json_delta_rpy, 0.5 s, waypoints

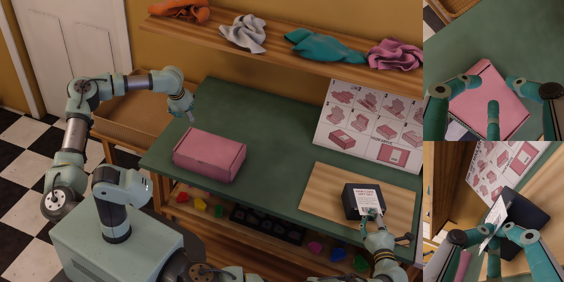R 671 -490 83, 86 51 0, 0 0 -100, 0, tips 0 -7 147, 6 5 145, -6 5 146. L 658 246 183, 41 2 -91, 91 3 41, 39, tips 0 28 146, 24 -14 147, -24 -14 147. Base. Camera -351 -490 1237, 61 38 -69, 54 -84 2

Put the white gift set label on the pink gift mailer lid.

{"right": {"position": {"x": -2.1, "y": -0.3, "z": 25.8}, "grip": 0.01, "thumb": {"thumb_x": 0.0, "thumb_y": 13.6, "thumb_z": -7.2}, "index": {"index_x": -13.6, "index_y": -9.2, "index_z": -9.9}, "middle": {"middle_x": 14.9, "middle_y": -9.3, "middle_z": -10.1}}, "left": {"position": {"x": 0.2, "y": 0.0, "z": -0.2}, "thumb": {"thumb_x": 0.0, "thumb_y": -0.5, "thumb_z": 0.1}, "index": {"index_x": 0.2, "index_y": -0.2, "index_z": 0.1}, "middle": {"middle_x": -0.2, "middle_y": -0.2, "middle_z": 0.1}}, "base": {"forward": -0.1, "left": -0.2, "turn_left": 0.0}}
